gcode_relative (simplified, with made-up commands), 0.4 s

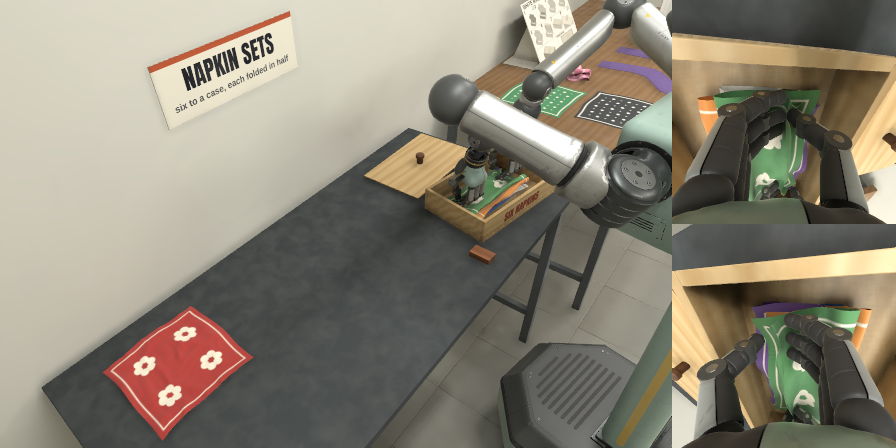R 521 -85 45, 21 0 -98, -98 1 -21, 24, tips 0 -32 145, 23 9 147, 0 9 147, -23 9 146. L 516 108 44, 21 -1 -98, 98 0 21, 0, tips 0 12 145, 23 -7 146, 0 -5 144, -23 -7 146. Base. Camera -193 1054 934, 63 -43 -64, -62 -78 -9

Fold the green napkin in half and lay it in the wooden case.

T1 G91 G1 X0.0 Y0.0 Z0.0 A0.0 B0.0 C0.0 S2.8
T1 M100 (thumb) 0.0 17.1 0.1
T1 M100 (index) 0.0 -3.3 -1.1
T1 M100 (middle) 0.0 -7.0 -4.1
T1 M100 (ring) 0.0 -3.8 -1.3
T2 G91 G1 X0.0 Y0.0 Z0.0 A0.0 B0.0 C0.0 S0.2
